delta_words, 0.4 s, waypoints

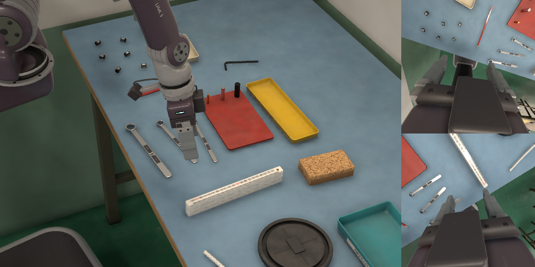R -15 931 1019, 18 98 -10, 2 -11 -99, 68. L -166 832 1396, 0 100 0, 55 0 -83, 94. Camera 1069, 0 66 75, 100 -1 0

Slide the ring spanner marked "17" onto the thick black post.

R left 24 down 23 away 21 tipnear 2 cw 20 tipright 7 close 15 L right 1 tipaway 0
